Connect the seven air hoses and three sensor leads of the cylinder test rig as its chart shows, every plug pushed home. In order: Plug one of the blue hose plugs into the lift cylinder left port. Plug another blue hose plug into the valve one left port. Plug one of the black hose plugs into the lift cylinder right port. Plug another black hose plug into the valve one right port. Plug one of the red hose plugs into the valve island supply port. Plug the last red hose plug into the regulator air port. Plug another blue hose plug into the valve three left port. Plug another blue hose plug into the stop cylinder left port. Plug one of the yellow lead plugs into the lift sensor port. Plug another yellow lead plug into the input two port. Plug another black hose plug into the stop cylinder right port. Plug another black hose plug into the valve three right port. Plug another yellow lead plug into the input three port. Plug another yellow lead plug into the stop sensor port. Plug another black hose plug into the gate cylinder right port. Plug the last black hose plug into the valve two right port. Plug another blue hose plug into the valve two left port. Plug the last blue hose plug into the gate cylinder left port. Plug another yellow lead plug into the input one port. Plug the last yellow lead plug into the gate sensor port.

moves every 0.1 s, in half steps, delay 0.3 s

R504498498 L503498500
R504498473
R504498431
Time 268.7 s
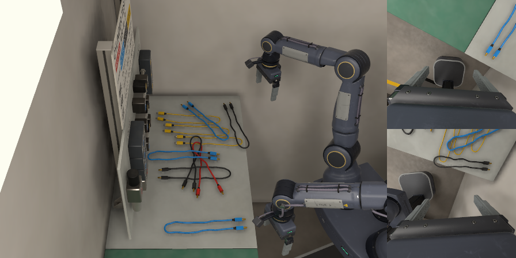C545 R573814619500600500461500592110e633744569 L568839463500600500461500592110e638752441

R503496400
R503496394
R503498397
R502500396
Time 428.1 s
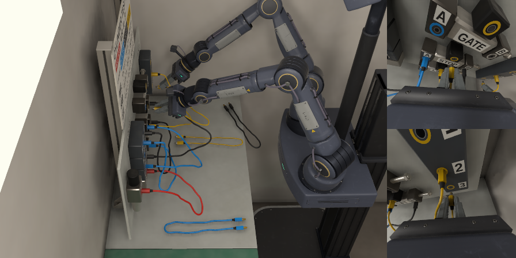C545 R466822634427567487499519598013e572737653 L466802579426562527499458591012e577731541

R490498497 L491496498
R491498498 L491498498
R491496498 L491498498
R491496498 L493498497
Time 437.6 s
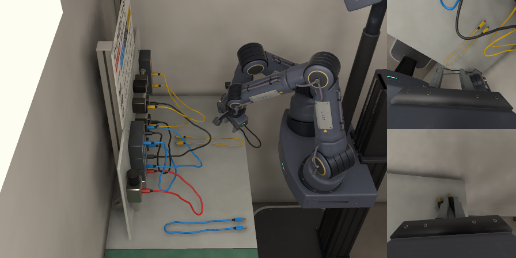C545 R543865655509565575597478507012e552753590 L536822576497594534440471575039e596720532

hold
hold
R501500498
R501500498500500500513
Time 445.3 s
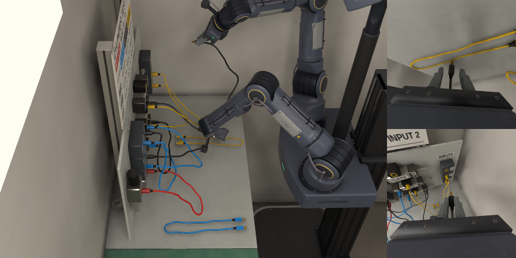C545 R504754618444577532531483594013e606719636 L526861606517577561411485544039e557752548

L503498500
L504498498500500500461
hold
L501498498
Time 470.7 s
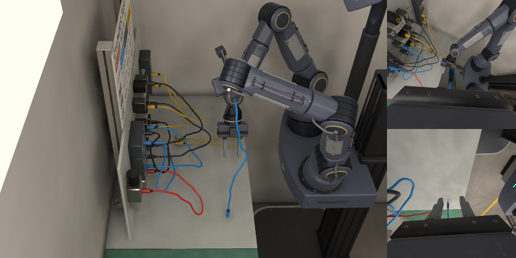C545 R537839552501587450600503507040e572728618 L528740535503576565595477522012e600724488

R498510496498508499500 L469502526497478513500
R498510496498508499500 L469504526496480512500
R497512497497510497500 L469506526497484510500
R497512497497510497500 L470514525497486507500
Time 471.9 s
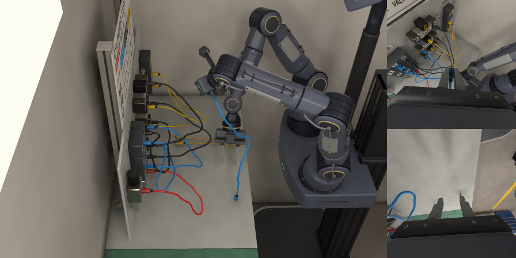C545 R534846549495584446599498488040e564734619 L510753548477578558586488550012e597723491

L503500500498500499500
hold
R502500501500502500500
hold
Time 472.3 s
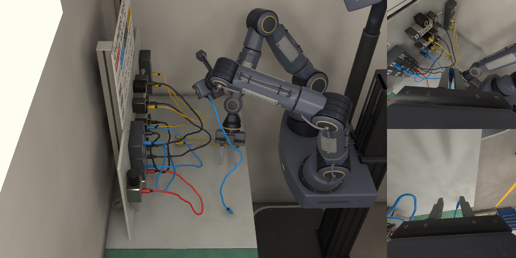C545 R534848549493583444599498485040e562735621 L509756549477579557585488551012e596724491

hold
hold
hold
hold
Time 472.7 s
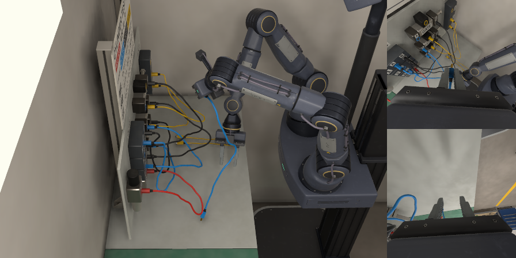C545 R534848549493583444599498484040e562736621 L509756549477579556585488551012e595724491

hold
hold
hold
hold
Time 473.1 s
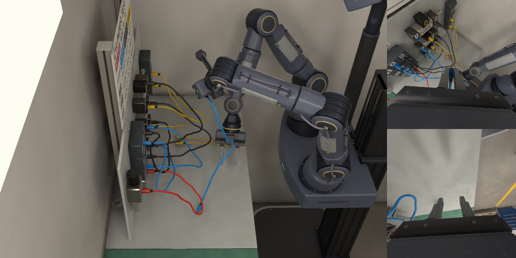C545 R534848549493583444599498484040e562736621 L509756549477579556585488551012e595724491

hold
hold
hold
hold
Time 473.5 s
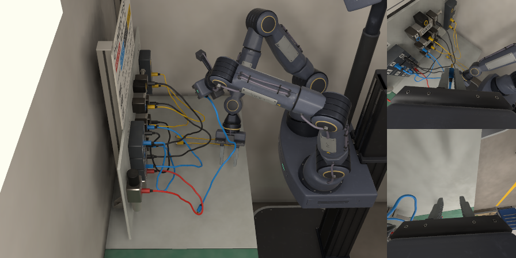C545 R534848549493583444599498484040e562736621 L509756549477579556585488551012e595724491

hold
hold
hold
hold
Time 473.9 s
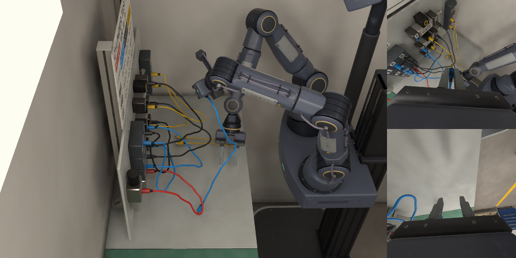C545 R534848549493583444599498484040e562736621 L509756549477579556585488551012e595724491

hold
hold
hold
L507498501
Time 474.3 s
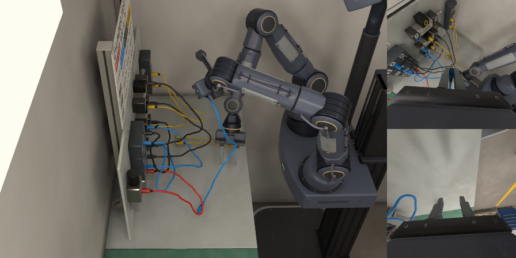C545 R534848549493583444599498484040e562736621 L509756549477579556585488551012e595724491

L514496498
L524494499501502498500
L532492498500502497500
L540492499499504494500
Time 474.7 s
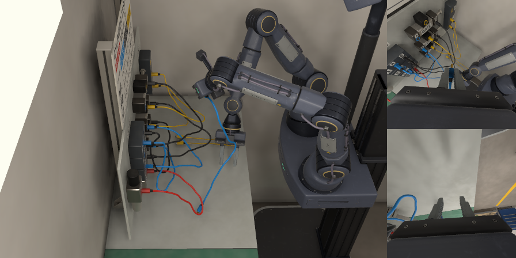C545 R534848549493583444599498484040e562736621 L509756549477579556585488551012e596724491

L542490498498506493500
L544490497498506493500
L544492497498506493500
L541492497499506492500
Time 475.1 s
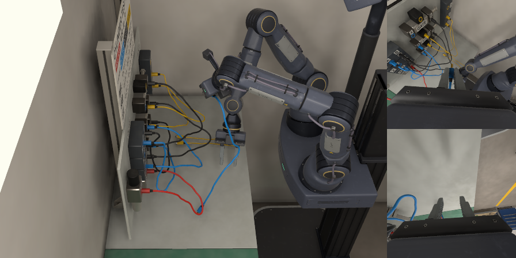C545 R534848549493583444599498484040e562736621 L516754548481580557586486549012e600723491

L537492499498506493500
L526494500498504496500
L517496501500502497500
hold
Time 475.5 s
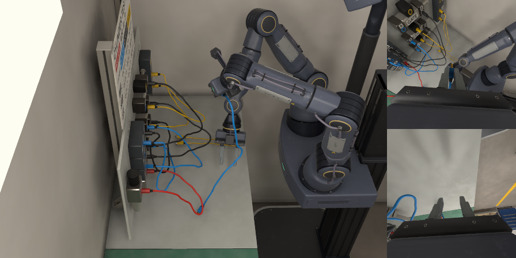C545 R534848549493583444599498484040e562736621 L524753547487581557587482546012e604722490

L506498499
hold
hold
hold
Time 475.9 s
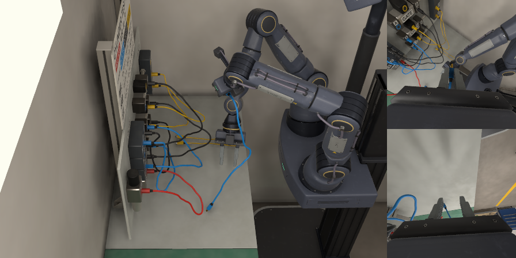C545 R534848549493583444599498484040e562736621 L527752547489582556587480545012e606722490

hold
hold
hold
hold
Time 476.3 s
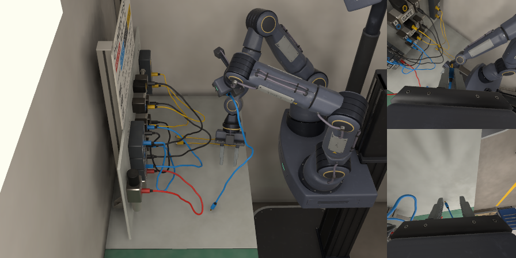C545 R534848549493583444599498484040e562736621 L527752547489582556587480545012e606722490

hold
R497502487499494504500
R490506474498486512500
R481514454498476519500
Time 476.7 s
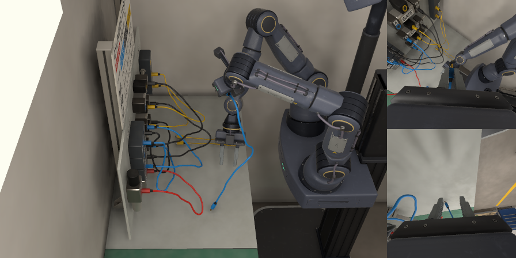C545 R534848549493583444599498484040e562736621 L527752547489582556587480545012e606722490

R475516436497468523500
R469518427495462529500
R469520424493460531500
R469520427490460528500
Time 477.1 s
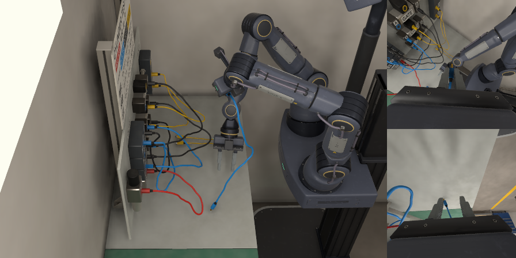C545 R531850542492581442600507496040e558739619 L527752547489582556587480545012e606722490

R472520426489460527500
R474522433488466524500
R479526440491474518500
R489526453494486511500
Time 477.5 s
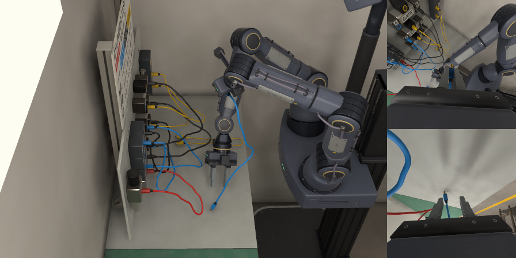C545 R524855526494577436593527524040e549750613 L527752547489582556587480545012e606722490

R496528463
R499522476
R500514487500500500460
hold
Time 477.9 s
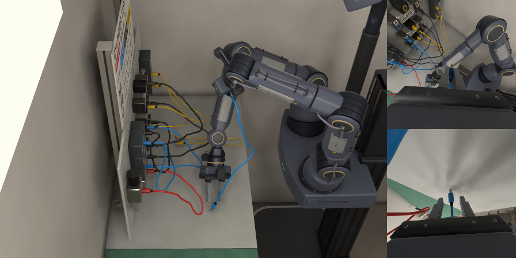C545 R520860514497573431585539537040e541762608 L527752547489582556587480545012e606722490

R503500500
hold
R502498501
hold
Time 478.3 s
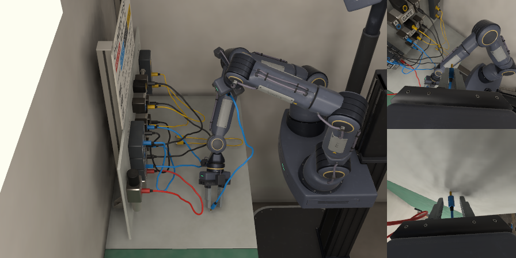C545 R520863511497573431585539537039e540766605 L527752547489582557587480545012e606722490

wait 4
R500500503
hold
hold
R515490504499500502500 L499514494498498499500
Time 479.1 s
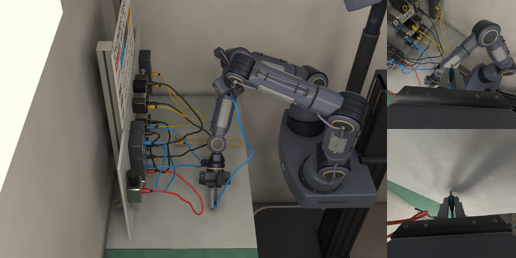C545 R520863511497573431585539537013e540766605 L527752547489582557587480545012e606722490

R531476507500500503500 L497532485498494496500
R541448515503496505500 L491558470501488493500
R540424527509488508500 L487578456502484491500
R520402542516480513500 L480590445502478488500
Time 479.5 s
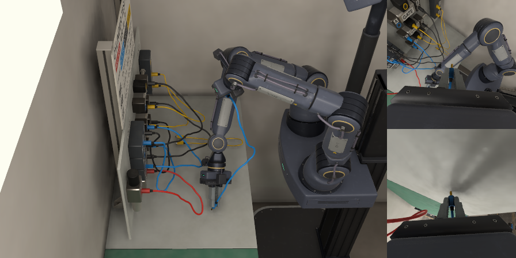C545 R521862512496572431584539536013e540765606 L526755546489582556587480546012e606722490

R500388554522476518500 L476594437502472488500
R488392557521476522500 L476582437503468493500
R483402556518478525500 L477564443505468494500
R481414562518480525500 L473546450505466497500
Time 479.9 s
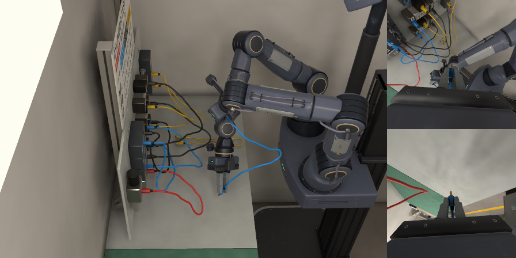C545 R527845518497577436577542548013e550749607 L523771536488582556578473557012e607722488

R479420568520482526500 L468534456507464501500
R479424573520484526500 L464524468507464503500
R481424577521486528500 L458522476508462506500
R482422580520488529500 L451526484508462506500
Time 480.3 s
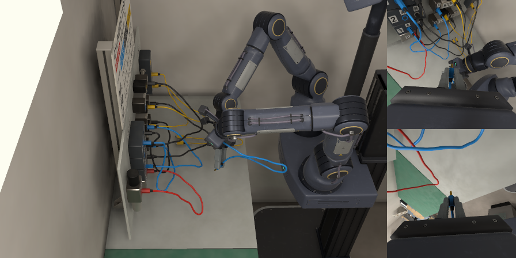C545 R523826531492584447561547564013e567732611 L517784524478581555561467572012e607723487

R482420580520490529500 L448528489509462508500
R479416581519490531500 L443532490509462508500
R474418577518488532500 L442534492508462509500
R460430563516488534500 L441534496510462510500
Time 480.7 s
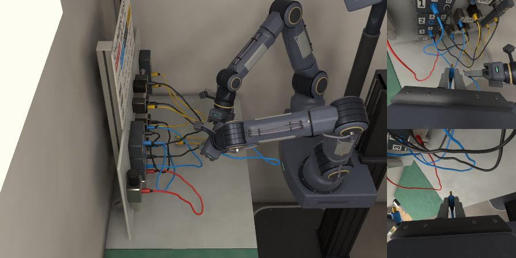C545 R519810546479588458544547576013e581724618 L507790519461576552541464584012e606723487

R442446543514490534500 L440534501510462510500
R418468519512490536500 L439532502508464509500
R404484505514492537500 L440528508508468509500
R397490497513492538500 L441524519508472509500
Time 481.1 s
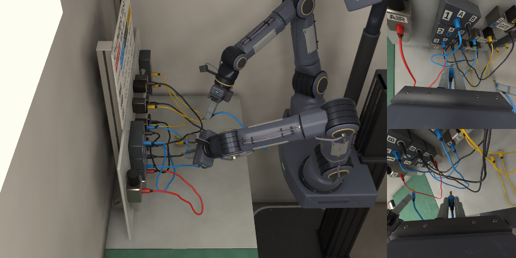C545 R512794560461586466527546585013e593720627 L494797517443570543519460590012e600724486

R397488497511492540500 L443522529507478511500
R401486502508492538500 L447518534505484509500
R405484506506496533500 L451514535504490508500
R417486508506500525500 L462508528501494506500
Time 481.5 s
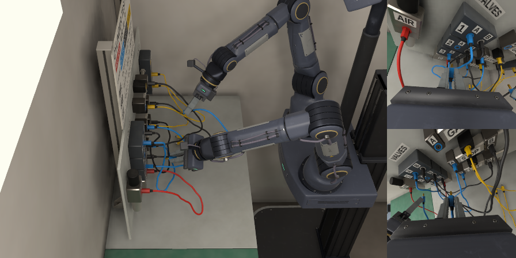C545 R491791561442576470509542590013e588721622 L481804519431564533501455589012e591727487

R434488506506502515500 L472506519
R456492503504502508500 L484500510499498502500
R476496501503500503500 L492500504
R492498501502500501500
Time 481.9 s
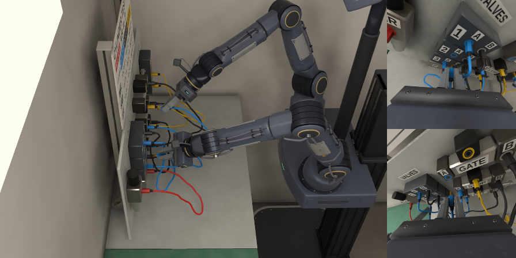C545 R472788562428564473499538592013e580724616 L471807526425560530497453588012e580730491

L500498500
R502500501
hold
hold
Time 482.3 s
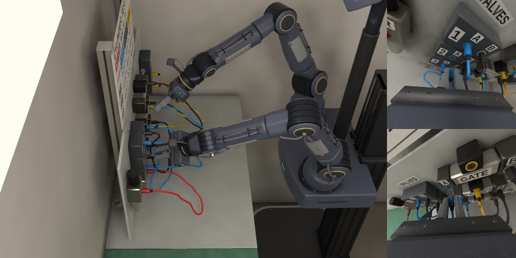C545 R467788563427563474498536593013e576726613 L469807526425560529497454589012e578731493

hold
hold
hold
R504496501
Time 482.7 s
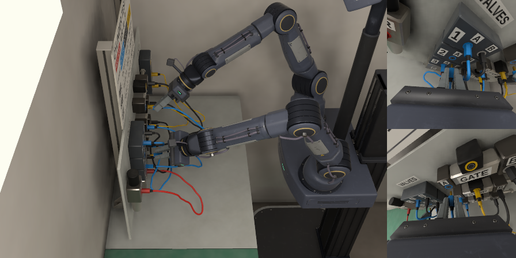C545 R467788563427563474498536593013e576726613 L469807526425560529497454589012e578731493

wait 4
R501496498 L500496500
R500492497 L498494499
R498492496 L494492498498502499500
R497494500500502500500 L493494499
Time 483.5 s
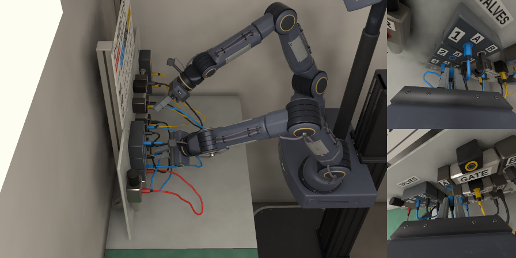C545 R467788563427563474498536593013e576726613 L469807526425560529497454589012e578731493

R496494502 L490496500
R494494501 L492498501
R493498499 L490498500
R492500501 L489498501
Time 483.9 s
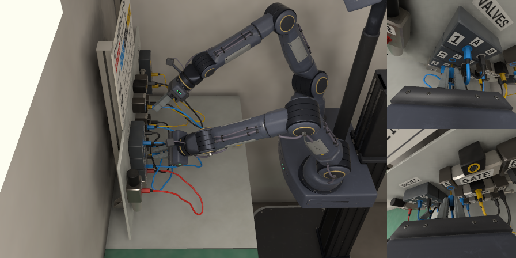C545 R466787562427563475499536593013e576726613 L468806525426560529497454589012e577731494

R492498501 L490498500
R492498501 L492498501
R492498501 L492498501
R490498500 L489498501
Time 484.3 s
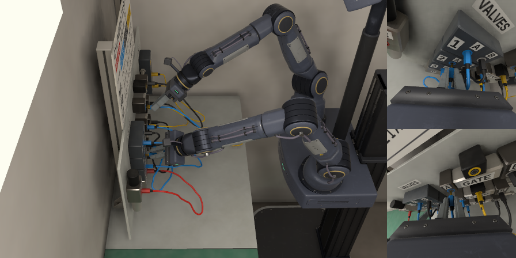C545 R464786562427563475499536593013e574727612 L465806525426560529497454589012e576732494

R487498500 L486498502
R483498499 L483498502
R483498499 L484498500
R483498499500500503500 L482498501
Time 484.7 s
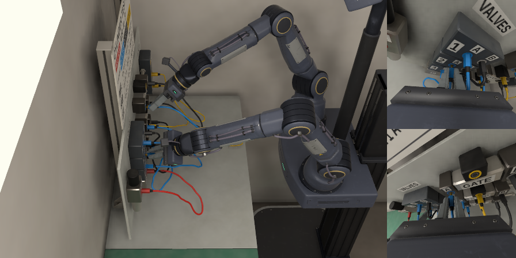C545 R463786562427564475500536593013e573728612 L464806525426561529497454589012e574732495

R477498500 L477498500500498503500
R474498500 L473498501
R472498500 L470498502
R476498498 L476500501
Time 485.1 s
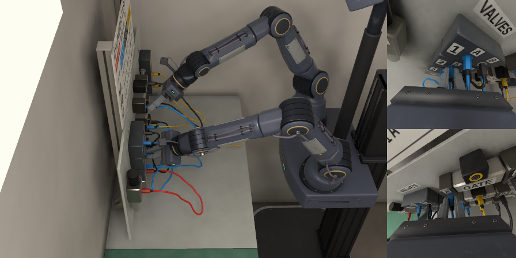C545 R462786562427564475500536593013e571729612 L463806525427561529497454589012e573733496

R474498500 L474498500
hold
hold
R487498500 L487498500
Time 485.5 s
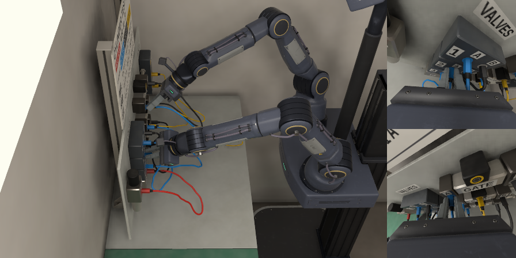C545 R461786562428565475500535594013e569730612 L461806525427562529497454589012e571734497

R496498499499500504510 L496498502501498506512
R497498500 L497498500
R497498500 L497498500
hold
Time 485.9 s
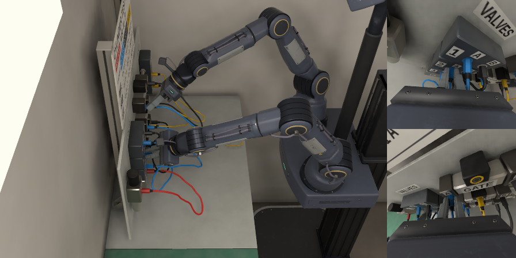C545 R461786562428564475500535594013e570730612 L461806525427562530497454589012e571734497

hold
R502500501499500502500
hold
L503498503
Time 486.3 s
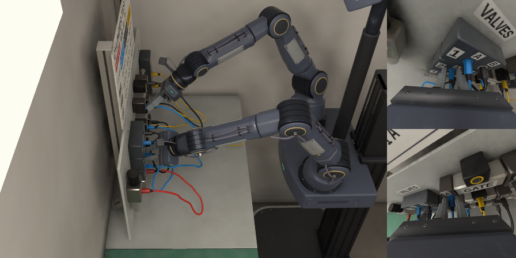C545 R460786562427563475499536593023e571729612 L461806525426561529498454589024e572733495

hold
hold
hold
hold
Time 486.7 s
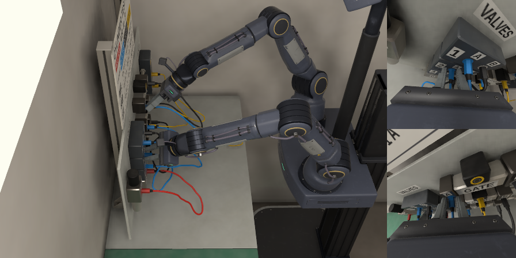C545 R460786562426563475499536593023e571729612 L461806525426560529497454589023e572733495

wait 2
R512490504492500501500 L510494500
R524480509483500499500 L514490498497500500500
R543468517470500499500 L522482495494498501500
R559462522463498498500 L529476493492500501500
R580466531468492495500 L540468491490500500500
R595476538482486491500 L547462489490500500500
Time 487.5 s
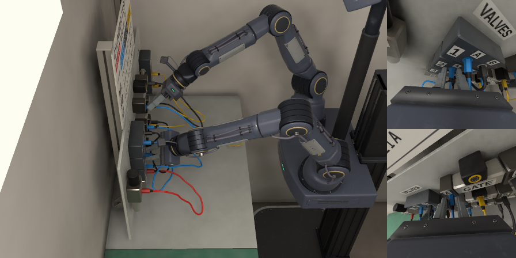C545 R462785562427562471499541591023e573728615 L462806525426561529497454589024e574732496

R605486546502480488500 L554458490490500500500
R608498548521476486500 L557460492490502500500
R602514546538476487500 L558464495490502497500
R589530543550478492500 L554468497491502495500
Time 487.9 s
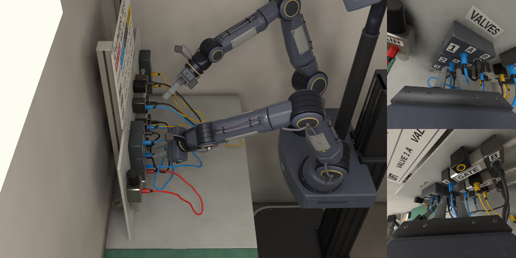C545 R477779569431557455497560580023e584724633 L469800523426563525497460592023e582727499

R581548542558482495500 L554470500493500497500
R578560540560484499500 L554470500493500497500
R578574540560486502500 L557474505494502495500
R574584539559486506500 L558484508494502495500
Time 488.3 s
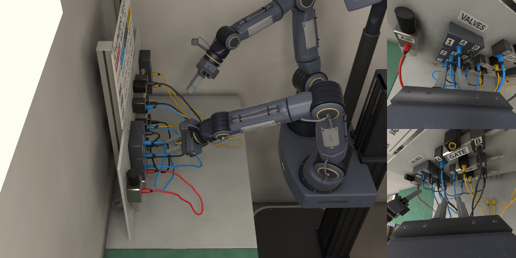C545 R498781578442571460487540591023e597721641 L481792522427565521498467594024e595721501

R566588535555486508500 L550502515494502495500
R559592535552484509500 L544516525493502492500
R541590533545482508500 L538532533495502491500
R522592533539482509500e453502472 L537546540495502491500e500494526
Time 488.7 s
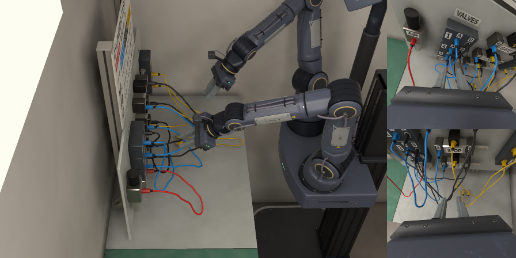C545 R513796586443581487477500597023e603720641 L492787522429568519497471596024e606719499

R502590532528484507500 L536552542495502491500
R485586532516488505500 L536550544493504492500
R475586531509490502500 L540550543493502492500
R469588532504492498500 L541546541493502492500
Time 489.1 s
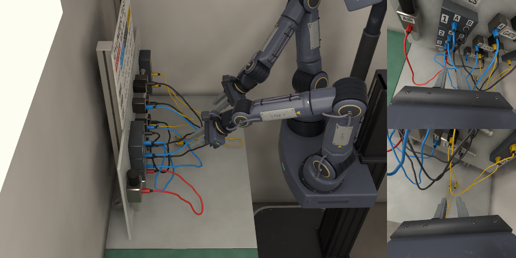C545 R522815593439579507466466588023e598720636 L500794529434573517497476597024e608718501

R469586532498494496500 L543542539493502492500
R469582532491498495500 L543542539493502492500
R475580531483506496500 L544544541492500494500
R479572529476514498500 L542544544491500495500
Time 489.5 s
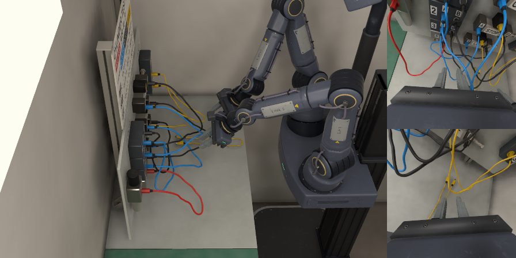C545 R517834600437577508460459582023e582724629 L508805538438577514498480598024e608717509

R481558523471522505500 L538548546490500497500
R477542515466526511500 L533550545491498498500
R461524504466530514500 L529554544492498501500
R443508495470530515500 L525552543492500501500
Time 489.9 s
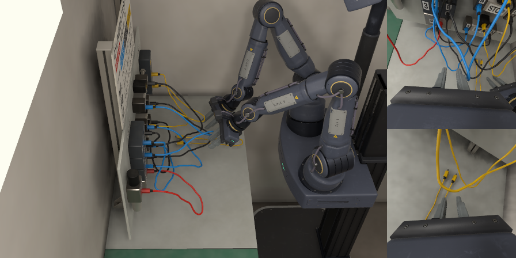C545 R512851606440580502462469587023e566734634 L516814546442581510497486599024e608717520

R432496486475528516500 L520546536492500501500
R430492485480526515500e471530497 L515538530493498502500
R446492487486520512500 L511526522496498502500
R469494491491514508500 L507516513497500500500
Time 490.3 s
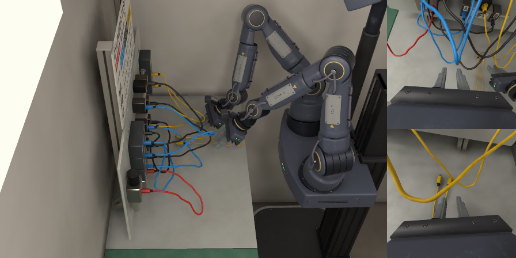C545 R503857608433574497483489598023e557745644 L522825556442581504496493600024e608720541

R488494496 L503506505
R497496497
L503500500
R501498498
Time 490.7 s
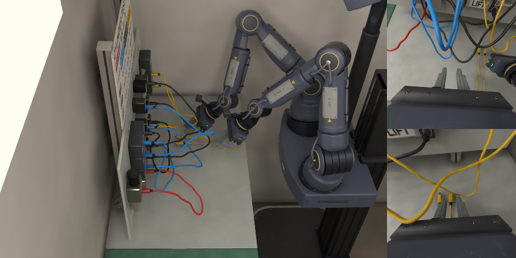C545 R492856606427568500499499600023e553750644 L524831561441581500495497600024e609724553

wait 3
L503498497
R501500496 L501498496
hold
L501500496
